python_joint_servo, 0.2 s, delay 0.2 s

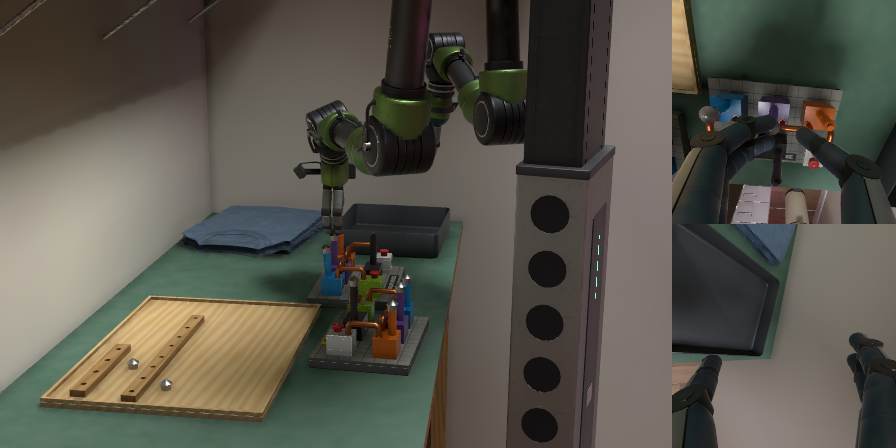R joints 51 -17 130 0 -106 -1, 319 -512 1095, 48 -57 -67, 43 -51 74, 126, tips 0 -75 146, 12 74 147, -12 74 147. L joints -47 4 90 21 -59 146, 379 -144 953, 0 0 -100, 26 -97 0, 20, tips 0 21 145, 12 -16 144, -12 -17 145. Torso joints 821. Base. Camera -454 1718 1481, 39 -88 -25, -91 -41 0
right.servo_j([0.892, -0.291, 2.277, 0.006, -1.847, -0.019])
right.gripper.move(0.126)
right.move_thumb(0.000, -0.075, 0.146)
right.move_index(0.012, 0.074, 0.147)
right.move_middle(-0.012, 0.074, 0.147)
left.servo_j([-0.814, 0.070, 1.566, 0.363, -1.032, 2.552])
left.gripper.move(0.020)
left.move_thumb(0.000, 0.021, 0.145)
left.move_index(0.012, -0.016, 0.144)
left.move_middle(-0.012, -0.017, 0.145)
torso.move(0.821)
base.move(0.000, 0.000, 0.000)

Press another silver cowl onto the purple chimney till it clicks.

right.servo_j([0.890, -0.288, 2.279, 0.006, -1.851, -0.018])
left.servo_j([-0.814, 0.072, 1.577, 0.362, -1.047, 2.558])
left.gripper.move(0.031)
left.move_index(0.012, -0.027, 0.149)
left.move_middle(-0.012, -0.027, 0.150)
